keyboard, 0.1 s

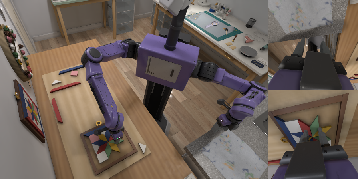R -44 872 357, 0 100 0, 50 0 -86, 36. L 508 747 373, 0 100 0, -98 0 -18, 55. Base. Camera 934, 6 77 63, 100 -7 0

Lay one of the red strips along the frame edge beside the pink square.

R> a16 r2 w16
